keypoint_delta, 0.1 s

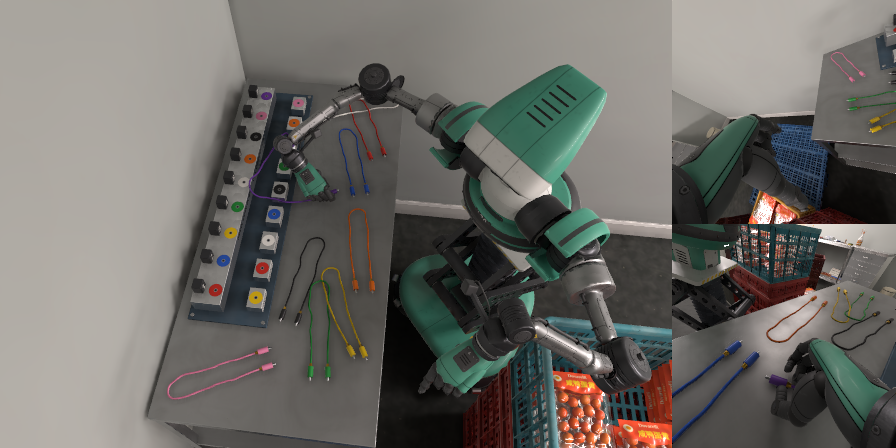R -46 1397 966, 43 88 18, 39 0 -92, 12, tips 17 28 106, 17 66 107, 6 44 74, -10 40 66, -22 39 60. L 201 1096 302, 0 100 0, 86 0 51, 72, tips 15 12 123, 16 -105 124, 6 -43 74, -10 -40 66, -22 -39 60. Base. Camera 1412, -2 86 52, 100 2 0

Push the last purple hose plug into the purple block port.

R498502500500501503502501495t500500500i500500500m500500500r500500500l500500500 L500500500497500498504500503t500500500i500500500m500500500r500500501l500500500 B500500500
